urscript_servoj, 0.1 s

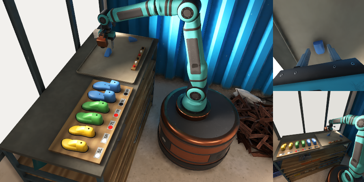R joints 0 10 100 0 70 -94, 742 0 62, 0 0 -100, -100 -7 0, 56. Camera 61 1299 1025, 24 -68 -70, -94 -34 1
servoj([0.0000, 0.1757, 1.7509, -0.0005, 1.2137, -1.6432])
rq_move(125)

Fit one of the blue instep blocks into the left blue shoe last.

servoj([0.0005, 0.1888, 1.7847, -0.0005, 1.1671, -1.6432])
